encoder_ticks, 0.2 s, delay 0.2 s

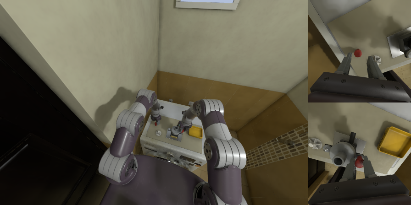R joints -15 54 20 83 0 24 165, 461 -76 122, 0 0 -100, 49 -87 0, 25. L joints -2 59 23 73 7 23 141, 496 166 85, 3 -5 -100, -56 -83 2, 47. Torso joints 891. Base. Camera -3 26 919, 64 21 -74, 31 -95 0
1875,2657,2272,2996,2052,2325,3931,25,2028,2723,2312,2880,2125,2314,3658,47,891,0,0,2048

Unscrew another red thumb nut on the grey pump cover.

1877,2656,2275,2995,2063,2325,3722,0,2114,2465,2595,2884,2699,2348,2861,51,891,0,0,2048
